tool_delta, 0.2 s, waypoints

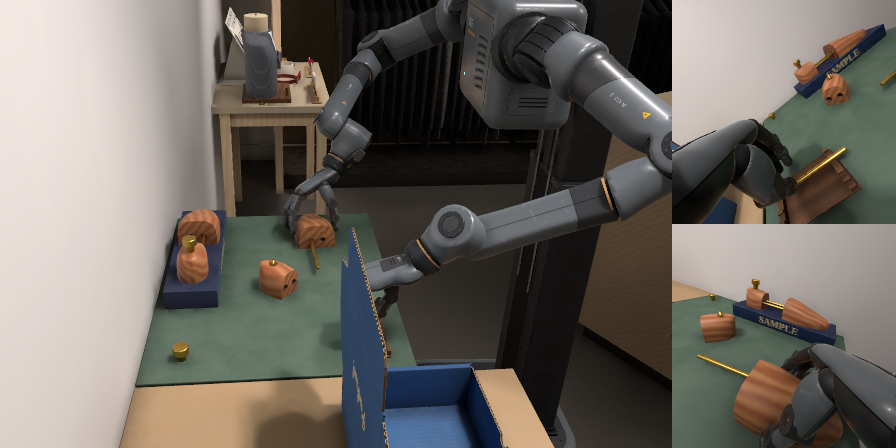R -36 674 1293, 8 91 -42, -99 0 -17, 78, tips 17 0 124, 28 94 125, 6 94 125, -17 93 121. L 65 648 913, -19 98 -2, 98 19 11, 14, tips 17 -32 123, 25 -63 124, 6 -62 124, -13 -40 66. Base. Camera 703, 1 46 89, 100 -2 0

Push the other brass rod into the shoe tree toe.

R500500500500500500485t501513501i500493501m500496500r500498500 L497502506500500500492t500494498i500504499m500504499r500500498 B500500500
